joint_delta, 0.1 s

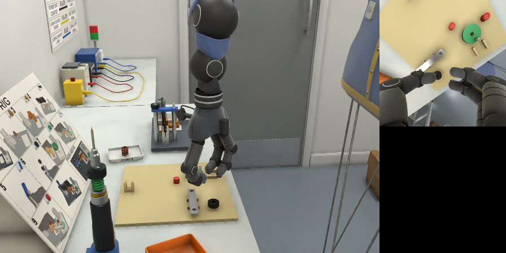R joints 109 -3 -119 107 -56 10 -32, 580 195 70, -1 0 -100, -63 -77 1, 26, tips 0 -25 159, 15 23 160, -15 24 160. Torso joints 687. Camera 622 989 520, 0 -93 -38, -100 0 -1

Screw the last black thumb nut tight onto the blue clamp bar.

R493473494487511494438501t500500500i500500500m500499501
